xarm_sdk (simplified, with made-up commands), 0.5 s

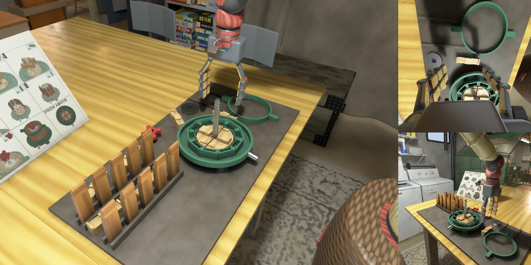R 607 -61 112, 1 1 -100, -97 -24 -1, 95. Camera 196 548 558, 49 -60 -63, -76 -64 2
arm.set_servo_cartesian([607.4, -60.5, 111.6, -179.6, 0.5, -75.9])
arm.set_gripper_position(612)

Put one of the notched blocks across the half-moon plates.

arm.set_servo_cartesian([600.1, -75.4, 68.5, -179.8, -0.2, -84.0])
